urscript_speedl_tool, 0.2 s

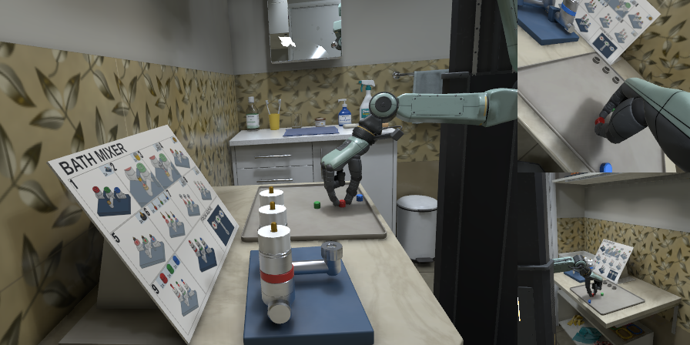R 201 307 924, 0 100 0, -99 0 -13, 3, tips 19 41 148, 21 73 150, 8 52 79, -13 49 71. Base. Camera 337, -2 23 97, 100 7 0

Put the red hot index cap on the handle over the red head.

speedl(in_tool([0.086, 0.048, -0.092, 0.00, 0.00, -0.04]), a=5)
rq_move(255)
set_thumb([0.000, 0.000, 0.000])
set_index([0.000, 0.000, 0.000])
set_middle([0.000, 0.003, -0.007])
set_ring([0.000, 0.004, -0.012])
set_base([0.000, 0.000, 0.00])
